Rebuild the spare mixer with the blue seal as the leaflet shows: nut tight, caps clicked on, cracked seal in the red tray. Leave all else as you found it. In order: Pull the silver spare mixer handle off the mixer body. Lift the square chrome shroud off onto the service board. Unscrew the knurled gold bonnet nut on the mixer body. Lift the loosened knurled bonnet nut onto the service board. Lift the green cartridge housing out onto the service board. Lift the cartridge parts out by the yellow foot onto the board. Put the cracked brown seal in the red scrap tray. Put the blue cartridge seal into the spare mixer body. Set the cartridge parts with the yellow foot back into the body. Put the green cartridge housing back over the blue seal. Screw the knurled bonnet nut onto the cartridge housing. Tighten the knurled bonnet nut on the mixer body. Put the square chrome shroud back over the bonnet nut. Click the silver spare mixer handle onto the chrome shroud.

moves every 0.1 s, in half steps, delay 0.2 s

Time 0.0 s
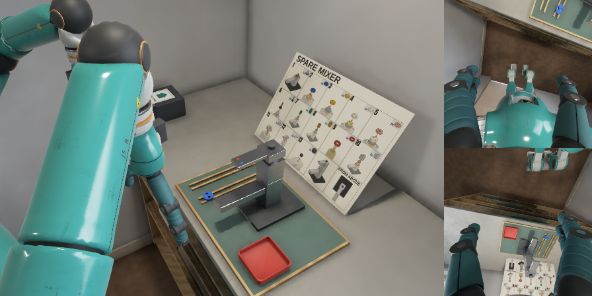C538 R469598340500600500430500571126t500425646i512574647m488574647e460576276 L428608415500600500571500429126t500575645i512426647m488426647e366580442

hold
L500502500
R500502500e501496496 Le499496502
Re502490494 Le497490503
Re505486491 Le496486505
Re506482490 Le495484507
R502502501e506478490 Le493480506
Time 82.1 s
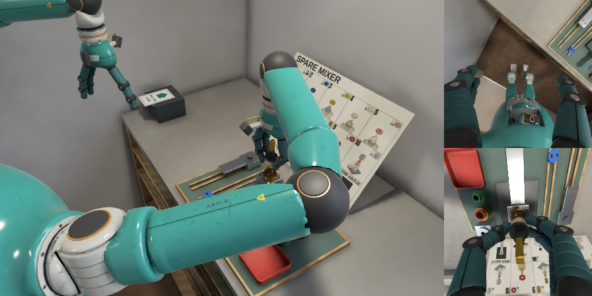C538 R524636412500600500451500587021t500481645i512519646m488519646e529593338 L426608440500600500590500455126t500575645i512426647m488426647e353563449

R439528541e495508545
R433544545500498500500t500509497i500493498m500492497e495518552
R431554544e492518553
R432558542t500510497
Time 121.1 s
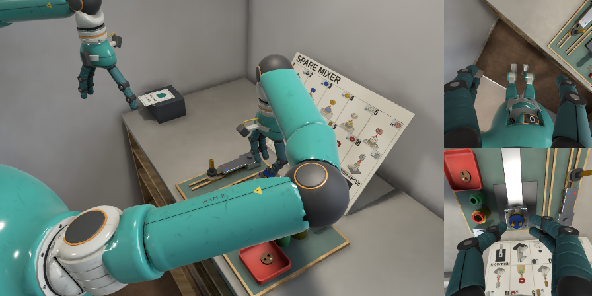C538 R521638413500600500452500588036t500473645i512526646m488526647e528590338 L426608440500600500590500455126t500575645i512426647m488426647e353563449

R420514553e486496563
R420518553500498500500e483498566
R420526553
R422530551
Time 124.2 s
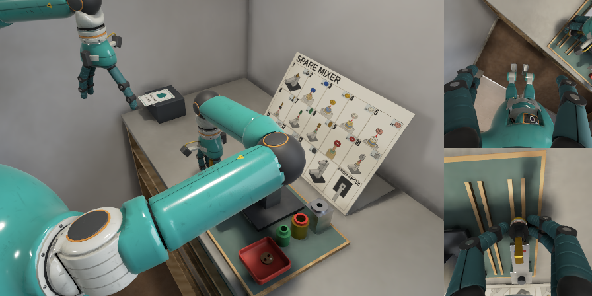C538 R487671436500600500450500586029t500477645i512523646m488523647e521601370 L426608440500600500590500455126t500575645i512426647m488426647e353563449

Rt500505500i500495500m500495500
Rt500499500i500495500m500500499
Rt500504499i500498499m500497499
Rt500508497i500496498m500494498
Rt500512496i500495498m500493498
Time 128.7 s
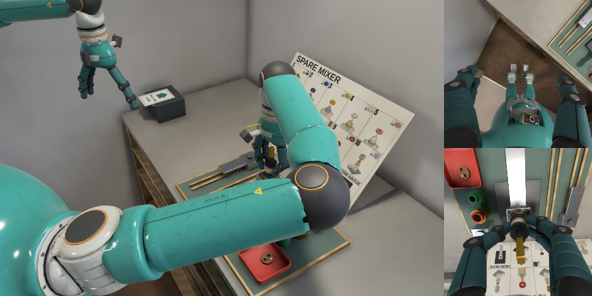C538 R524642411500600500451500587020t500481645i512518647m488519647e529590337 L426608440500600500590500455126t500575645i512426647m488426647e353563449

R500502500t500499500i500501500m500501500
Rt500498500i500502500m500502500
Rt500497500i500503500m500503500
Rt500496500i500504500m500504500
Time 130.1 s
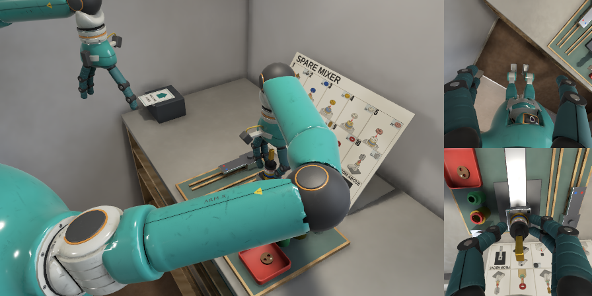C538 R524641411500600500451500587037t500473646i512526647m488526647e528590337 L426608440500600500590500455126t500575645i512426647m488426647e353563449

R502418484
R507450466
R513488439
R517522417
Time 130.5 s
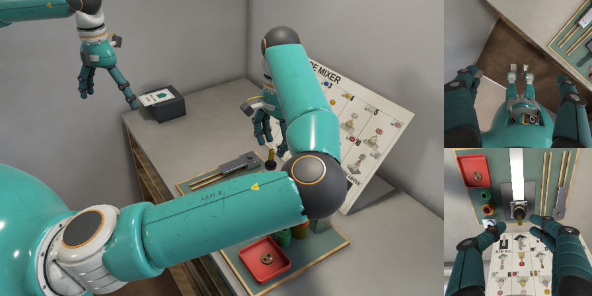C538 R524623410500600500451500587040t500471646i512528647m488528647e527586338 L426608440500600500590500455126t500575645i512426647m488426647e353563449

R519552413
R517572423
R513590439
R510598452
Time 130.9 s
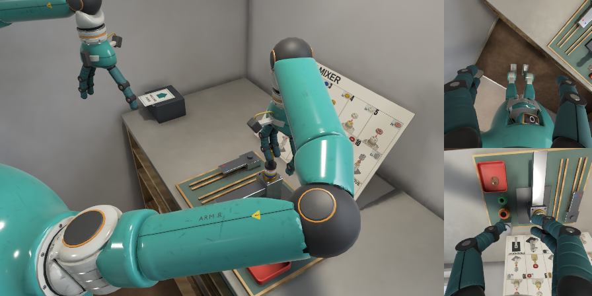C538 R528626394500600500451500587042t500470646i512529647m488529647e527587322 L426608440500600500590500455126t500575645i512426647m488426647e353563449

R507598466
R503590480
R504566491500498500500
R501538498
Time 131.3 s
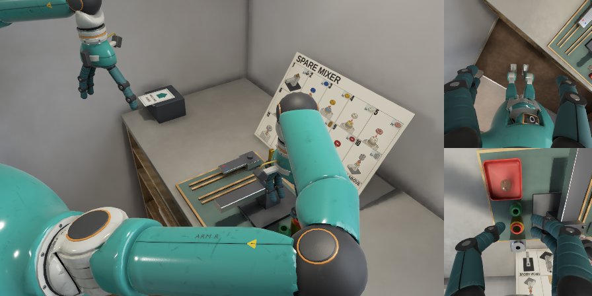C538 R530647383500600500451500587042t500470646i512529647m488529647e525589308 L426608440500600500590500455126t500575645i512426647m488426647e352563449

R500518500
R500508500
R500504500
hold
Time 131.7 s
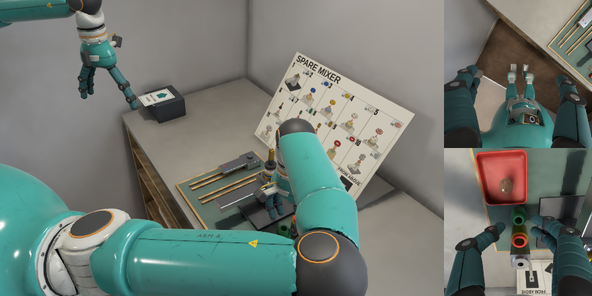C538 R530657382500600500450500586042t500470646i512529647m488529647e525590308 L426608440500600500590500455126t500575645i512426647m488426647e353563449

hold
hold
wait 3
R500514500
R500528500
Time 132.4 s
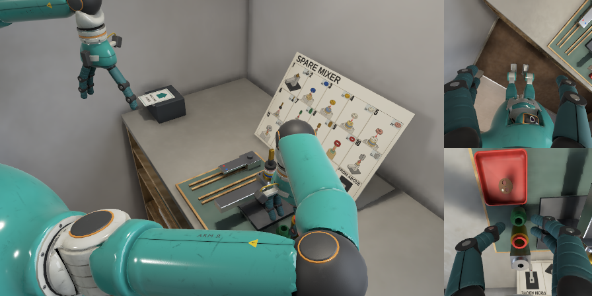C538 R530658382500600500450500586042t500470646i512529647m488529647e525590308 L426608440500600500590500455126t500575645i512426647m488426647e353563449

R500536500
R500538500
R500530500
R500520500
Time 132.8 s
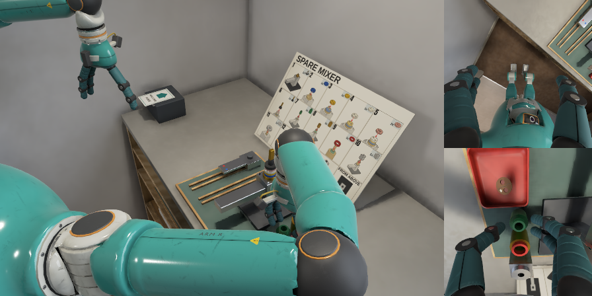C538 R530664382500600500450500586042t500470646i512529647m488529647e525591308 L426608440500600500590500455126t500575645i512426647m488426647e353563449

hold
R500502500
Rt500505500i500495500m500495500
Ri500494500
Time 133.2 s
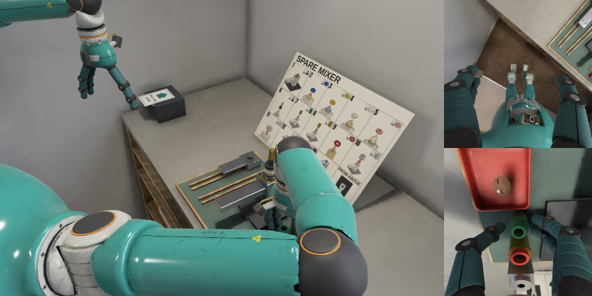C538 R530667382500600500450500586042t500470646i512529647m488529647e526591309 L426608440500600500590500455126t500575645i512426647m488426647e353563449

Rt500506500m500494500
Rt500506500i500494500m500494500
Rt500506500i500494500m500494500
Rt500501500i500494500m500499500
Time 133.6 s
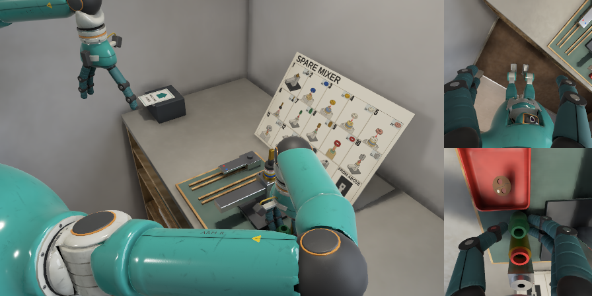C538 R530667382500600500450500586032t500475646i512524647m488524647e526591309 L426608440500600500590500455126t500575645i512426647m488426647e353563449

Rt500504499i500498499m500497499
Rt500508497i500495498m500494498
Rt500510497m500493498
Ri500494498
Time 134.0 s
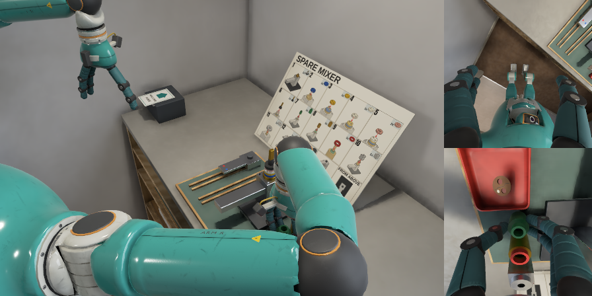C538 R530667382500600500450500586029t500476646i512521647m488522647e526591309 L426608440500600500590500455126t500575645i512426647m488426647e353563449

Rm500493498
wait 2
R500488500
R500472500
R499446502
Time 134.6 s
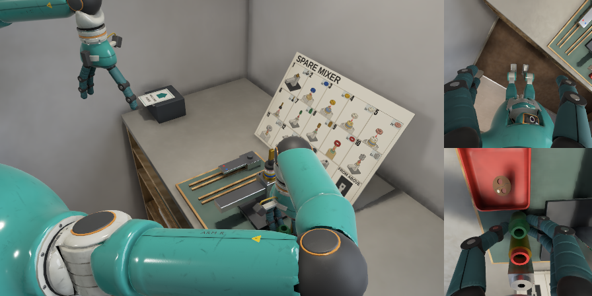C538 R530667382500600500450500586027t500477646i512521647m488522647e526591309 L426608440500600500590500455126t500575645i512426647m488426647e353563449

R499424508
R498408516
R495400524t500510497i500493498m500492498
R494402532t500511496i500492497m500491497
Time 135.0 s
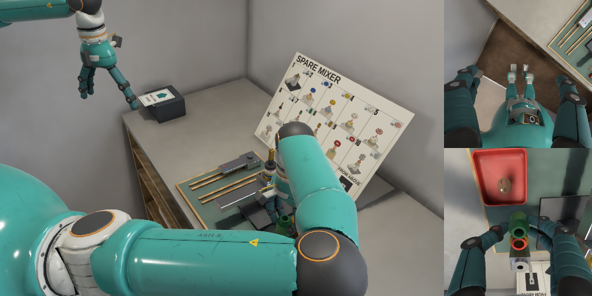C538 R530656382500600500450500587027t500477646i512521647m488522647e525590308 L426608440500600500590500455126t500575645i512426647m488426647e353563449

R493404540t500512496i500491497m500490497
R491408550
R488414558
R487422566e502484584
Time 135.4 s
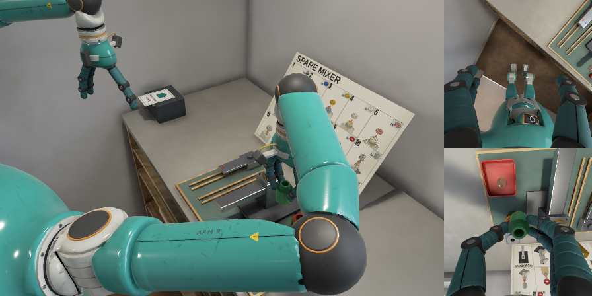C538 R529635389500600500450500586027t500478646i512521646m488522647e527589315 L426608440500600500590500455126t500575645i512426647m488426647e353563449

R486432570500500500500
R487454566
R489478556
R493500536
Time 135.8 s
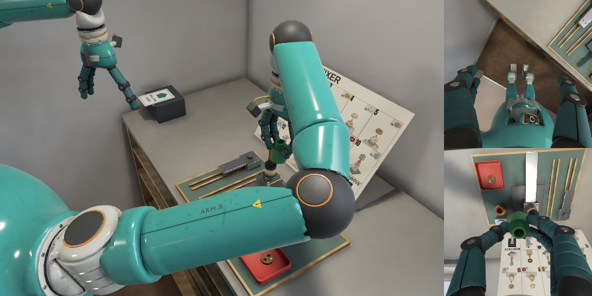C538 R526617403500600500450500586027t500478646i512521646m488522647e528586333 L426608440500600500590500455126t500575645i512426647m488426647e353563449

R498512516
R500512504
R499508502
R499504502
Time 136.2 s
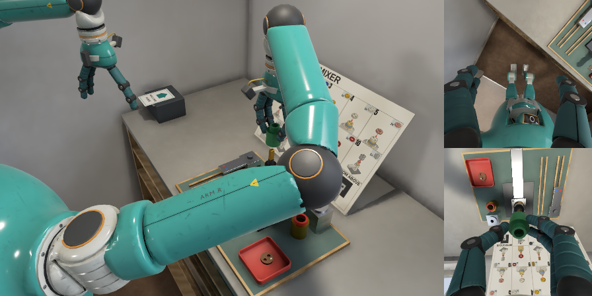C538 R525616412500600500450500587027t500478646i512521646m488522647e527586342 L426608440500600500590500455126t500575645i512426647m488426647e353563449

hold
hold
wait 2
R500520500
R498540499
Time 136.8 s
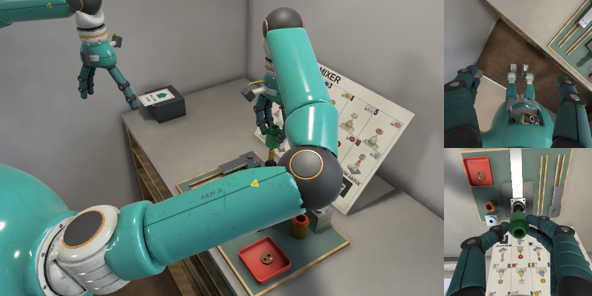C538 R525617412500600500450500587027t500478646i512521646m488522647e527586342 L426608440500600500590500455126t500575645i512426647m488426647e353563449

R499554497501500498500
R501560498
R500552500
R500542500
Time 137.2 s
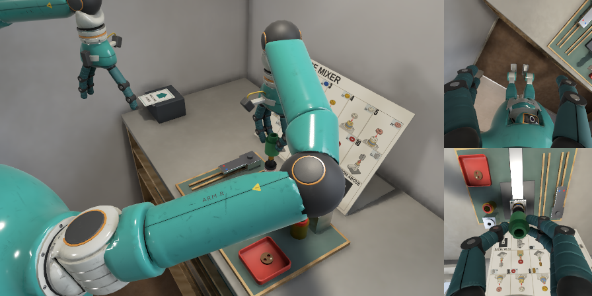C538 R524624412501600500450500586027t500478646i512521646m488522647e528588340 L426608440500600500590500455126t500575645i512426647m488426647e353563449

R500540500
R500542500
R500532500
R500518500
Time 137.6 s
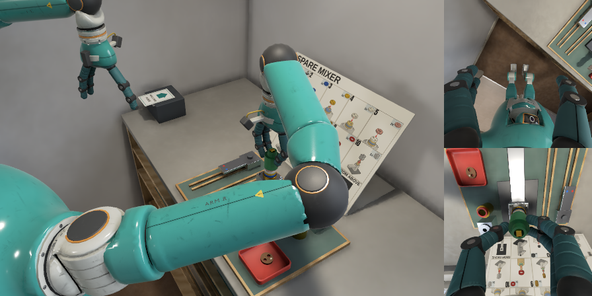C538 R524635412501600500450500586027t500478646i512521646m488522647e529591338 L426608440500600500590500455126t500575645i512426647m488426647e353563449

hold
R500502500
hold
hold
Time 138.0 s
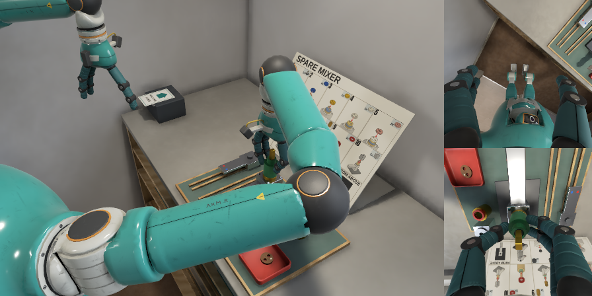C538 R524639412501600500450500586027t500478646i512521646m488522647e529593338 L426608440500600500590500455126t500575645i512426647m488426647e353563449

Rt500509497i500494498m500493498
Rt500503499i500498499m500497499
Rt500499500i500501500m500501500
Rt500498500i500502500m500502500
Rt500497500i500503500m500503500
Rt500496500i500504500m500504500
Rt500494500i500506500m500505500
Rt500496500
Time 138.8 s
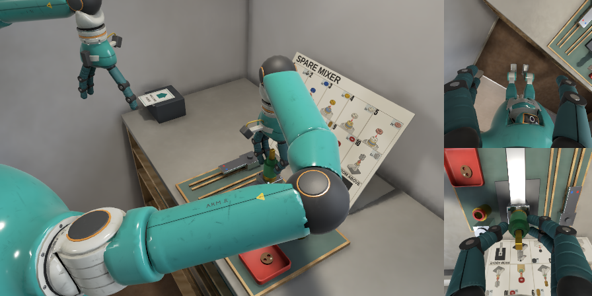C538 R524639412501600500450500586032t500475646i512523646m488524647e529593338 L426608440500600500590500455126t500575645i512426647m488426647e353563449

hold
hold
hold
hold
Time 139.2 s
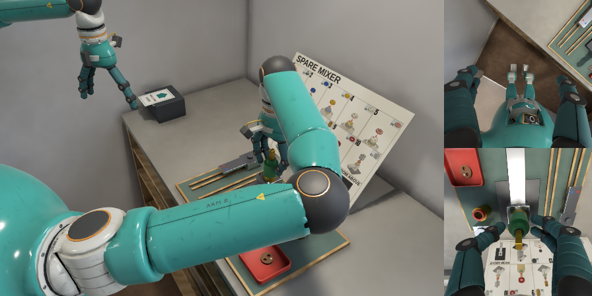C538 R524639412501600500450500586042t500470646i512529647m488529647e529593338 L426608440500600500590500455126t500575645i512426647m488426647e353563449

R500482500e497490501
R500460500e495482507
R500434500
R501420498t500496500i500503500m500503500
R509430488
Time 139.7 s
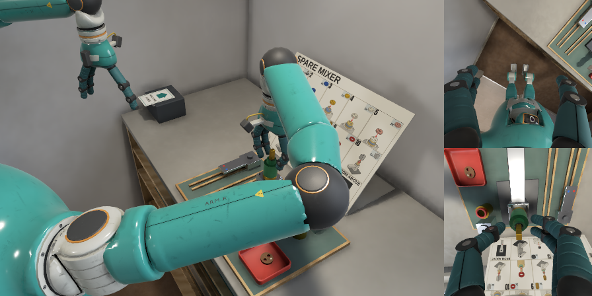C538 R524634412501600500450500586042t500470646i512529647m488529647e529591338 L426608440500600500590500455126t500575645i512426647m488426647e353563449

R519454473i500503500
R534488451
R547516434
R550548431
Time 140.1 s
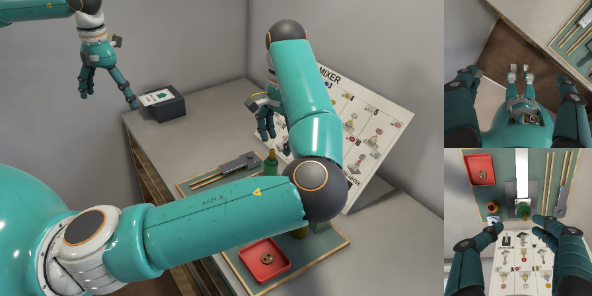C538 R527621408501600500450500586048t500467646i512532647m488532647e528587338 L426608440500600500590500455126t500575645i512426647m488426647e353563449

R546572436499500502500
R537588450
R528596461
R518596475
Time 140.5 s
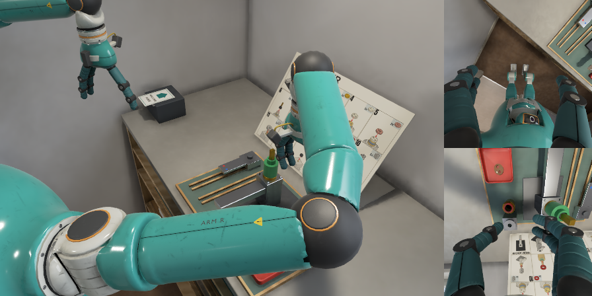C538 R537633393500600500450500587049t500466646i512532647m488532647e528590322 L426608440500600500590500455126t500575645i512426647m488426647e353563449

R510588485
R505562493
R501536498
R500518500
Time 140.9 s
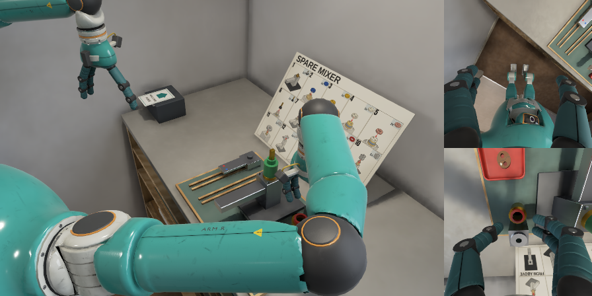C538 R541652388500600500450500586049t500466646i512532647m488532647e527591315 L426608440500600500590500455126t500575645i512426647m488426647e352563449

R500508500
R500504500
hold
hold
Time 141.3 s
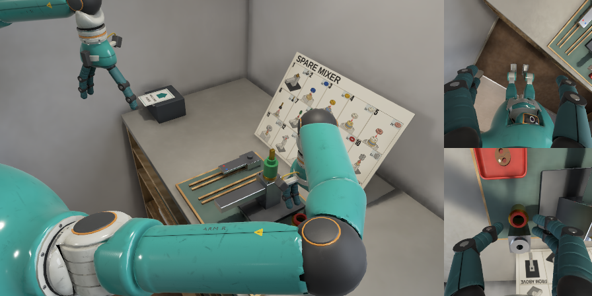C538 R541656388500600500450500586049t500466646i512532647m488532647e527592314 L426608440500600500590500455126t500575645i512426647m488426647e353563449

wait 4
R500512500
R498526499
R499534497
R500534500
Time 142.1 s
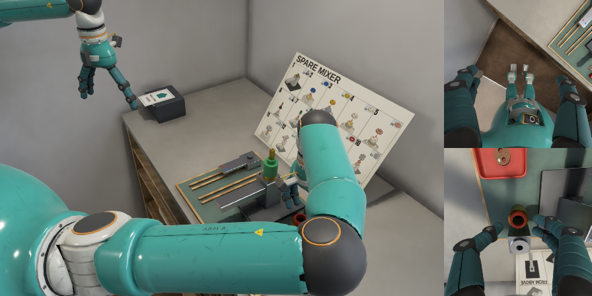C538 R541657388500600500450500586049t500466646i512532647m488532647e527592315 L426608440500600500590500455126t500575645i512426647m488426647e353563449

R500528500
R500518500
R500508500
R498504499
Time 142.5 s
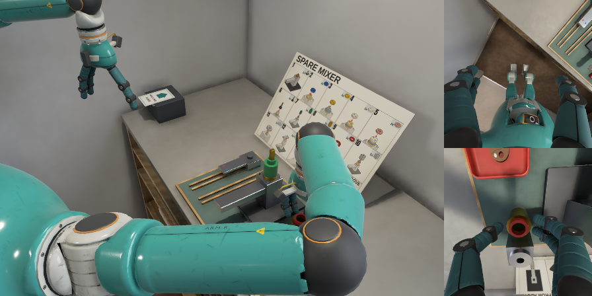C538 R541664388500600500450500586049t500466646i512532647m488532647e528593315 L426608440500600500590500455126t500575645i512426647m488426647e353563449

hold
R500500500t500505500i500496500m500495500
Ri500495500
Rt500505500i500495500m500494500
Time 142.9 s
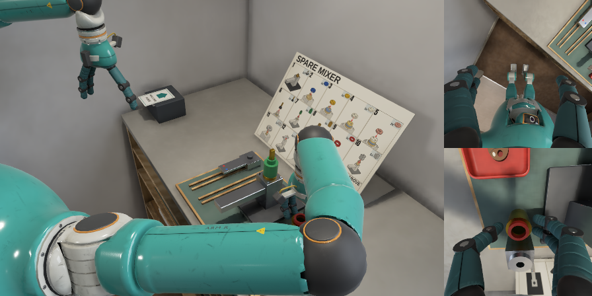C538 R540665388500600500450500586049t500466646i512532647m488532647e528594315 L426608440500600500590500455126t500575645i512426647m488426647e353563449

Rt500506500i500495500m500494500
Rt500506500i500495500m500494500
Rt500501500i500495500m500499500
Rt500502499i500499500m500498499
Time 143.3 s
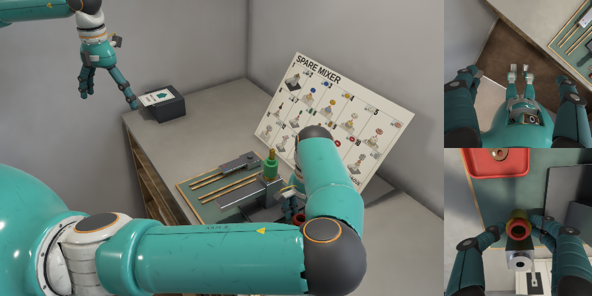C538 R541665388500600500450500586038t500472646i512527647m488527647e528594315 L426608440500600500590500455126t500575645i512426647m488426647e353563449

Rt500515495i500491497m500488496
Rt500529488i500481493m500478492
Rt500537482i500473489m500470488
hold
Rt500534483
hold
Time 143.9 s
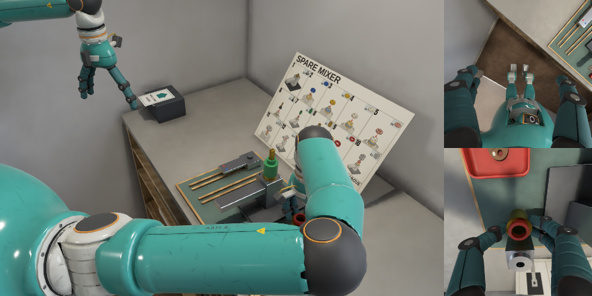C538 R541665388500600500450500586032t500475645i512524646m488525647e528594315 L426608440500600500590500455126t500575645i512426647m488426647e353563449

hold
R500488500
R500472500
R499446502
R497424503
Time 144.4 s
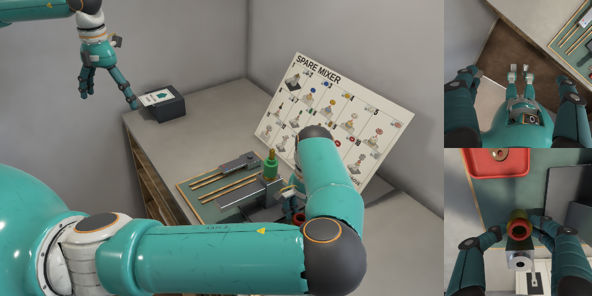C538 R541665388500600500450500586032t500476645i512524646m488525646e528593315 L426608440500600500590500455126t500575645i512426647m488426647e353563449

R495410507
R492402510
R487402517e501486526
R484404526
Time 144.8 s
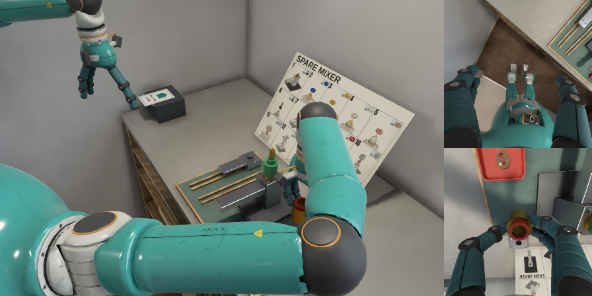C538 R540649389500600500450500586032t500476645i512524646m488525646e527591315 L426608440500600500590500455126t500575645i512426647m488426647e353563449

R478406534
R472414540
R463422550
R461434558
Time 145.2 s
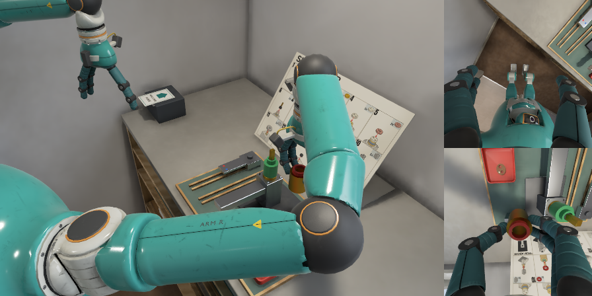C538 R537628394500600500450500587032t500476645i512524646m488525646e528589322 L426608440500600500590500455126t500575645i512426647m488426647e353563449

R459454561
R461474556e490486558
R473494537
R486506518
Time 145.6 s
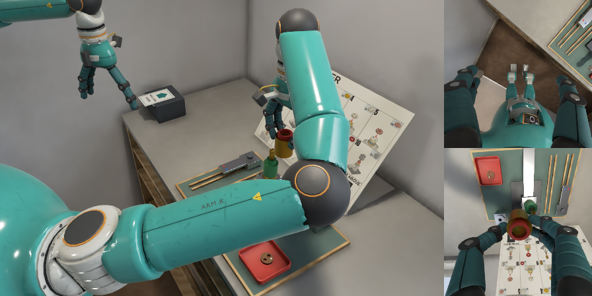C538 R528614406500600500450500586032t500476645i512524646m488525646e527586338 L426608440500600500590500455126t500575645i512426647m488426647e353563449

R495510507
R499506504
hold
R499500502
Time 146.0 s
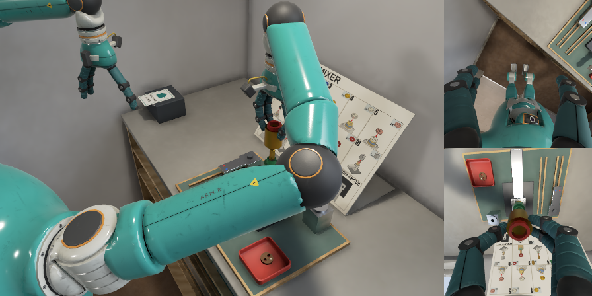C538 R524614411500600500450500587032t500476645i512524646m488525646e527585343 L426608440500600500590500455126t500575645i512426647m488426647e353563449

hold
hold
hold
R500516500
R500536500
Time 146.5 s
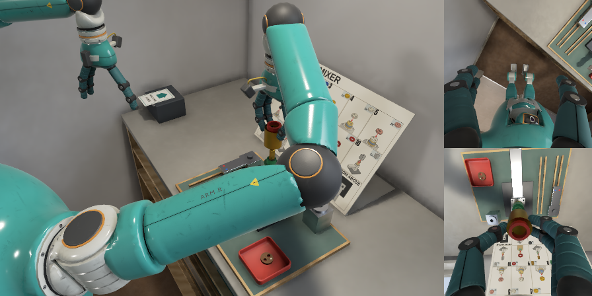C538 R524615412500600500450500587032t500476645i512524646m488525646e527586343 L426608440500600500590500455126t500575645i512426647m488426647e353563449

R503550499
R503556499503502499500
R500550500
R500540500
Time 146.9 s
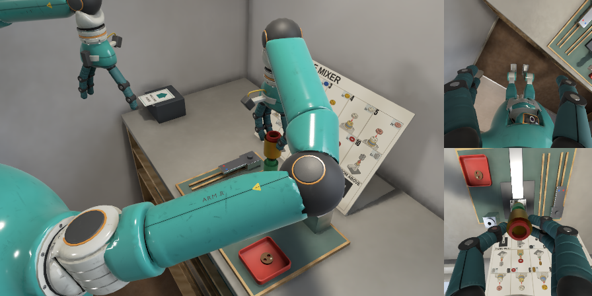C538 R525623412500600500450500587032t500476645i512524646m488525646e527588341 L426608440500600500590500455126t500575645i512426647m488426647e353563449

R500544500t500533484i500472489
R500554500
R502540501
R500520500
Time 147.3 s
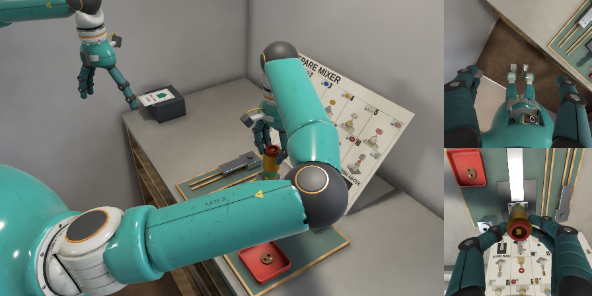C538 R524634412501600501450500587032t500476645i512524646m488525647e529591339 L426608440500600500590500455126t500575645i512426647m488426647e353563449

hold
hold
hold
R503500503499528502500e499494504
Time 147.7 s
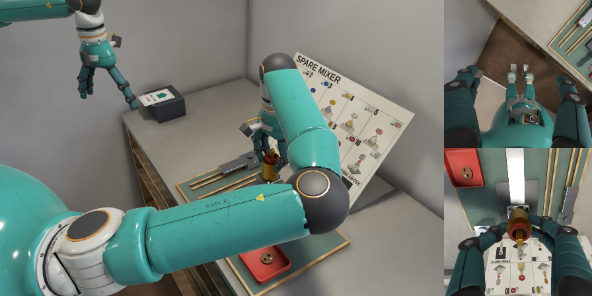C538 R524638411500600501450499587032t500476645i512524646m488525646e529592337 L425608440500600500590500455126t500575645i512426647m488426647e353563449

R501500503497562501500
R499502502498590499500
R500502500498608499500
R500500500500616500500e498494499
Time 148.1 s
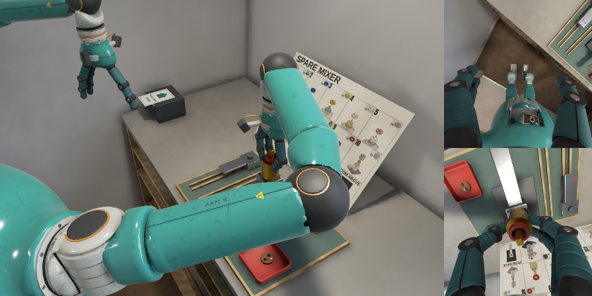C538 R524638412500600500479500598032t500476645i512524646m488525646e529592338 L426608440500600500590500455126t500575645i512426647m488426647e352562449

R500502500500618500500
R500502500499620502500
R500500500499620502500
R500500500497618501500e497490501
